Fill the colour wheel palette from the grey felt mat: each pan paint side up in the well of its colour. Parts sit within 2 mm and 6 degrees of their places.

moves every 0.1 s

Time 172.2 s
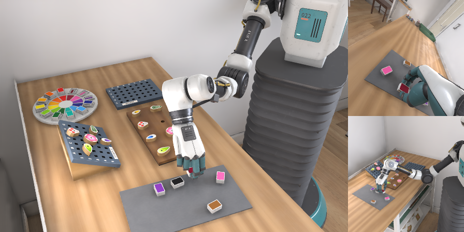C536 R515665415500600500530500405017t515532624i524565625m506565625r490540562l479540556e552642496

R489471513500514500500t501511497r500500497l501501498
R480476522500518500500t501509497i499495498m500495498r500500497l500500498
R472482530500519500500t501507498i499496499l500500498
R467485535500519500500m500496499r500501498l500500498
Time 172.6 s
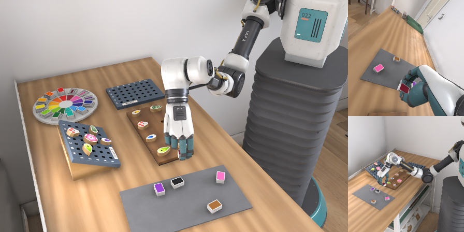C536 R509656421500600500510500401018t515532624i524564625m506565625r491540559l479541554e548644500

R464487539500519500500l500500498
R462489540500519500500t500509498r499501498l500501498
R462491540500518500500t500508498r499501499
R462493541500517500500
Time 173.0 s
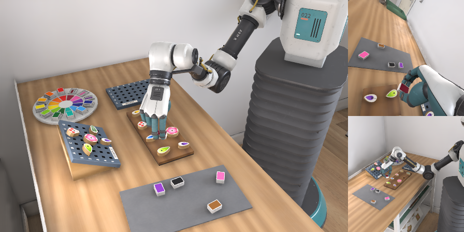C536 R492652437500600499482499402018t515532624i523565625m507565625r490541557l479541551e536646514

R461493541500517500500
R461494541500516500500t501507498i500496499r500502499
R461495541501516500500
R461496541501516500500t501506498
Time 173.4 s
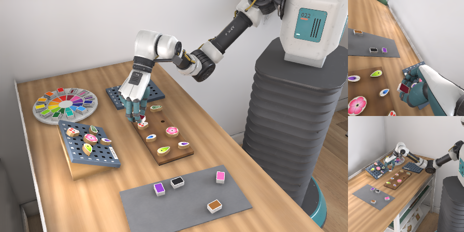C536 R473650456500600500456500410018t515531624i524564625m507565625r490543556l478542551e524644531

R461496540500516500500
R462497541500516501500t500507498
R462497541500516501500t500508498
R461498541500516500500t500509498m499496498
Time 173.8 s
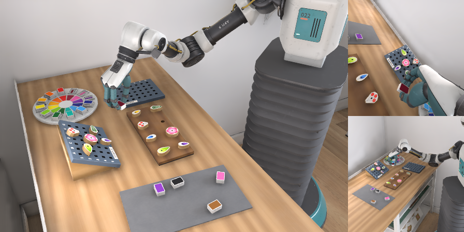C536 R455649473500600500436500423018t515531624i524564625m507564625r490543556l478542551e516637548

R461499541500515500500t501510498i499495499m499495498
R462499541500516501500
R461500541500516501500
R461500541500516500500t501508498i500496499
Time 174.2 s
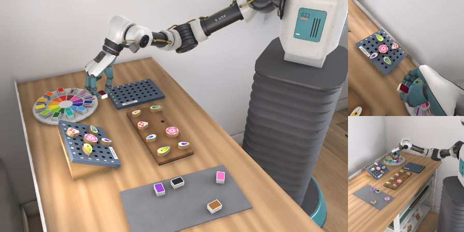C536 R440649488500600500422500437018t515531624i524564625m506564625r490543556l478542551e511628559

R462501541500517500500t500507498m500496499
R462502541500518501500t500506498i500497499m500497499
R462503540500518501500r500500501
R461504540500518501500t500506499r500499501l500500501
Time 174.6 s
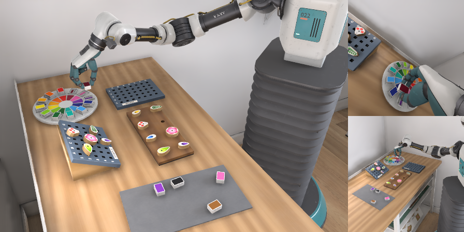C536 R420651507500600499408500462018t515531624i524564625m506564625r490543556l478542551e508624560

R463506539501519501500
R466508536501519501500t501508498
R471510531500519501500
R478512524500519500500t501507498
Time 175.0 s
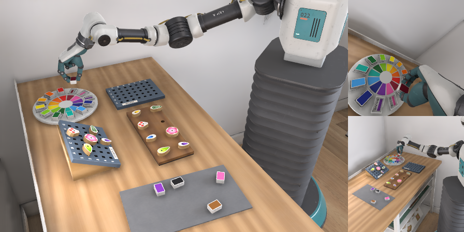C536 R404655522500600499401500489018t515531624i524564625m506565625r490542557l478542552e506620549

R487515515501515500500t500506499
R496517506501510501500t500506498
R501517501501506501500
R503515500
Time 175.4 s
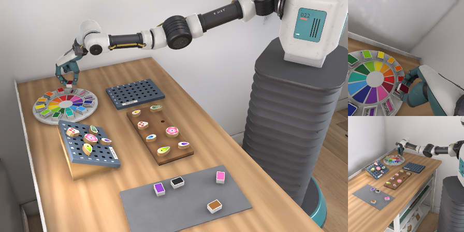C536 R400663526500600499400500505018t515531624i524564625m506565625r490542557l478542552e505616539

R503510500
R504505500t501509498i499496499m500495498
Rt501510498i499495499r500501499l500500499
Rt501510497
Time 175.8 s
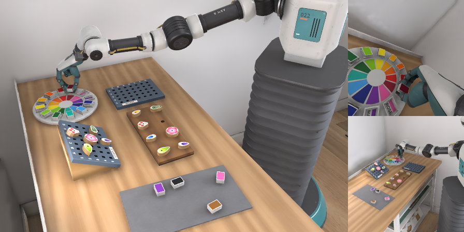C536 R400667526500600500400500506018t515531624i524564625m506564625r490542557l478542552e505616538

hold
Rt501509498
Rt501508498
hold
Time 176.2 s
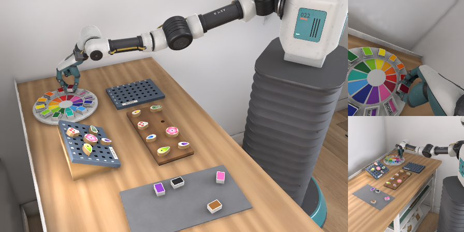C536 R400667526500600500400500506018t515531624i524564625m506564625r490543556l478542551e505616538

Ri500496499m500496499
Rt500508498
Ri500497499
R504497501500501500500t500507498i499497499
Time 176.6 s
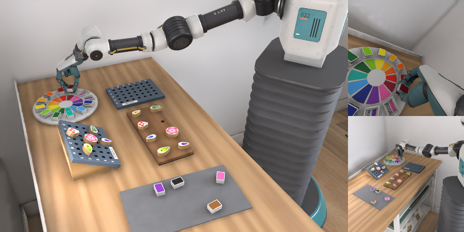C536 R400667526500600500400500506018t515531624i524564625m506564625r490543556l478542551e505616538

R506496503500502500500m500497498
R507496503t501506498l501500501
Rr500500501
R504498501t501508498i500496499m500496499
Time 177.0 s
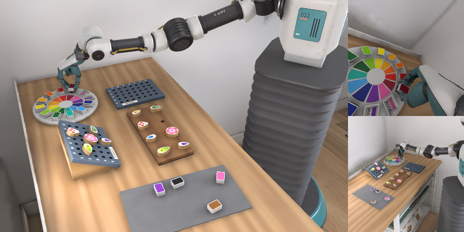C536 R401666527500600500400500507018t515531624i524564625m506564624r490543556l478542551e506618540

Rt501511497i499495498m500495498r499500500
Rt501513496i499494498m500494498l500500499
Rt501513497r500500499
hold
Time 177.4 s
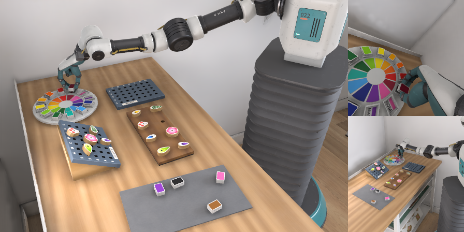C536 R401667527500600500400500508017t515531624i524564625m507564624r490543556l478542551e506618540

Rm499493498
Rm499494498
Rt501512497
Rt501510497i500495499m500495498
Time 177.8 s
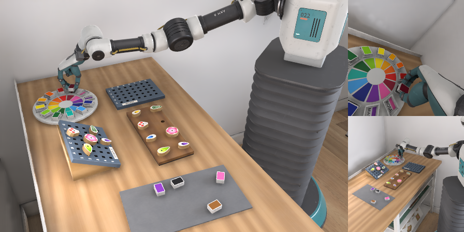C536 R401667527500600500400500507017t515531624i524564625m506564625r490543556l478542551e506618540

R504497500t501509497i500496499
R505497500t501508498m500496499
R505497501i499497499m500497499
hold
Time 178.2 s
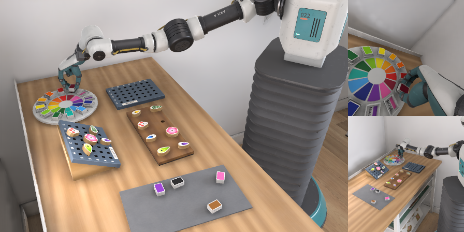C536 R402666527500600500400500507018t515531624i524564625m506564625r490543556l478542551e506620542

hold
hold
R502500502
R502502502500501500500
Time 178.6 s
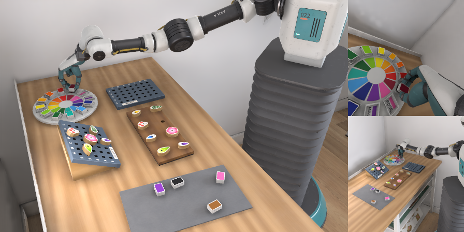C536 R401667527500600500400500508018t515531624i524564625m506564625r490543556l478542551e506619541

R502502501
R503501501
R503501501
hold
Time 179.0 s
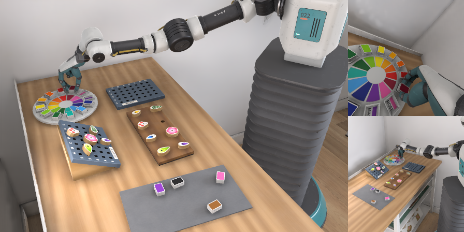C536 R401669527500600500400500508018t515531624i524564625m506564625r490543556l478542551e506619540

hold
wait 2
Rt500506499
Rt500502500i500499500m500499500
Rt500499500i500501500m500501500
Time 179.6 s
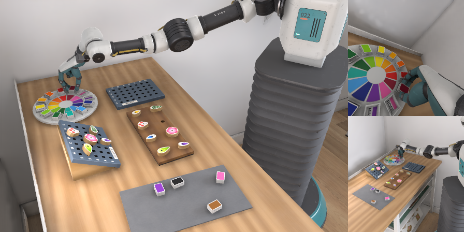C536 R401669527500600500400500508018t515531625i524564625m506564625r490543556l478542551e506619540

Rt500497500i500504500m500504500
Rt500496500i500504500m500504500
hold
Rt500497499i500501500m500501500r500499502l500499503
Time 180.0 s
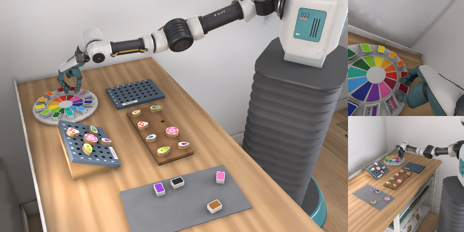C536 R401669527500600500400500508026t515527625i524568625m506568625r490543556l478542551e506619540

Rr500498506
R503496500t500498500r500499505l501498506
R504487500r500499503
R504477500500499500500r500500502l500500503
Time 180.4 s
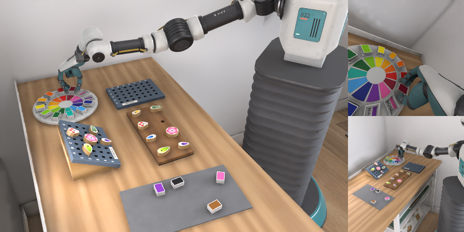C536 R401667527500600500400500508029t515525624i524568625m506569625r490541561l479539556e506619541

R507474499500495500500r500500502l500500502
R511477496500489500500r500500502l500500502
R520485490500484500500r500500502
R527491485500482500500r500500502
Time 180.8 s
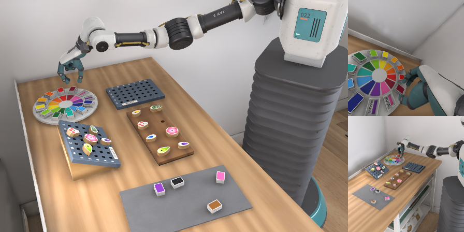C536 R405659525500600500400500494029t515524625i524568625m506569625r490541564l478539559e506622551

R535494479500481500500l501500501
R540495475499480500500r500499501
R544496472499480500500r500499501
R547496471500481499500
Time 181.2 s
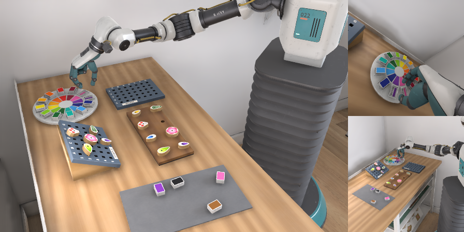C536 R421658515499600501406499466029t515524625i524568625m506569625r490540565l479539560e509621571

R548496470500482499500
R549497469499483499500
R549497469499485499500
R549497468499486499500
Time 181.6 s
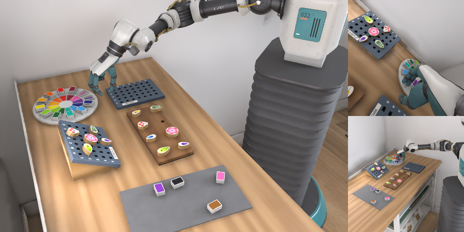C536 R441657503499600501417500444029t515524625i524568625m506569625r490540566l479539560e510612582

R548497469499487499500
R546498470499489500500
R540498473500491500500
R534498477500493500500
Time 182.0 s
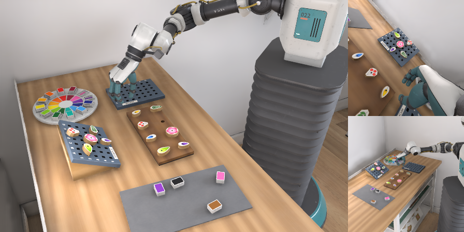C536 R458657492499600500426500433029t515524625i524568625m506569625r490540566l479539560e512619581

R525498483500495500500
R517498489500497500500
R509498495500498499500
hold
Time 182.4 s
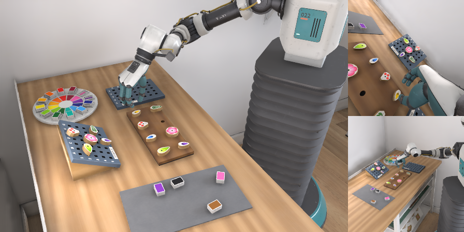C536 R468657486500600501431500428029t515524625i524568625m506569625r490540566l479539560e515628576

R501499500
hold
hold
B500502504
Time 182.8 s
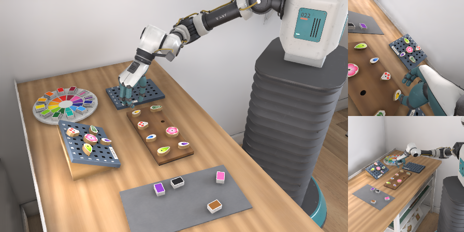C536 R468657486500600501431501428029t515524625i524568625m506569625r490540566l479539560e515628576

B501509515
B501519531
R504497497500500501500 B502528546
B502534558
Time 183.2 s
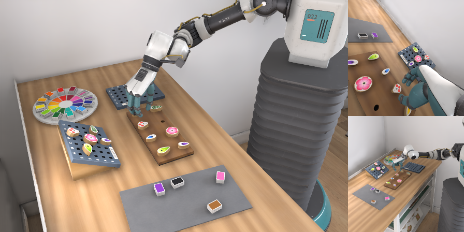C536 R479657468500600500438500422029t515524625i524568625m506569625r490540566l479539560e518629562

B502538565
B501540568
B501539566
B502534558
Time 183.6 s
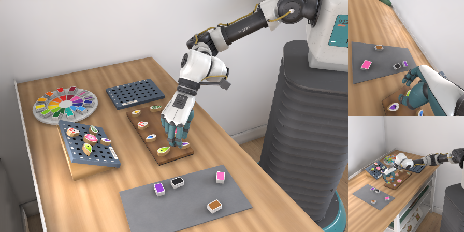C536 R511657431500600500455500411029t515524625i524568625m506569625r490540566l479539560e530628532

B502528549
R499499501 B501520535
B500511519
hold
